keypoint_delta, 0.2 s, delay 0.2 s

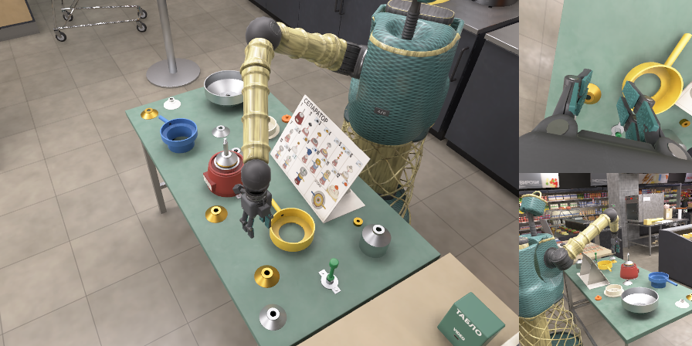R -5 1038 797, 1 100 1, 81 -1 59, 54. Base. Camera 1192, 0 71 70, 100 0 0

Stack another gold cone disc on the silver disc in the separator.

R525554426499499498499500498 B500500500
